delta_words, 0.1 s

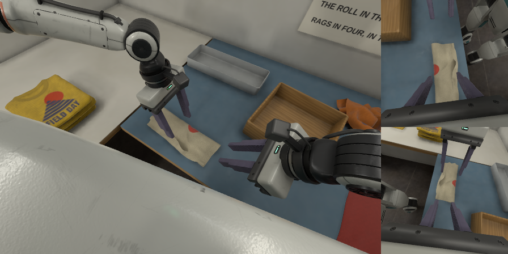R 100 404 169, -43 81 39, 57 -9 82, 39. L -37 440 288, 21 97 -10, -57 4 -82, 78. Base. Head 22 58. Camera 509, 0 85 53, 100 0 0

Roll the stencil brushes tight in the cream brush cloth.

L right 19 down 7 near 5 tipaway 1 tipleft 4 close 1 B500500500
